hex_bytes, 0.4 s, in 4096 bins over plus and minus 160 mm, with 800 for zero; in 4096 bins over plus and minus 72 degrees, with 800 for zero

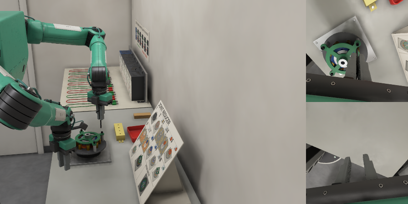R -334 722 1157, -1 100 0, 74 1 -67, 26. L -238 666 1491, -1 100 0, 88 1 -47, 5. Base. Camera 843, 0 37 93, 100 -1 0

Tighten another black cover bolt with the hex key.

800800800800800800C3A8307F98D78028007EFFF2800800800
